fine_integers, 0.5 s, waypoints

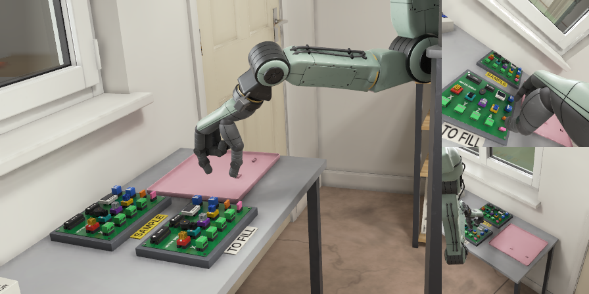R 301 328 133, 0 0 -100, 95 31 0, 27, tips 19 24 148, 20 88 150, 8 52 89, -13 48 80. Camera -623 1045 576, 75 -58 -32, -64 -77 -9
30092,32842,13277,18386,25466,24,2686,1940,2431,14825,1966,8838,14975,830,5216,8916,-1329,4819,7963

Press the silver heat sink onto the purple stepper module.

30754,34490,12248,18177,25606,24,1996,1949,2920,14826,1973,8307,14976,827,5239,8881,-1326,4806,7947
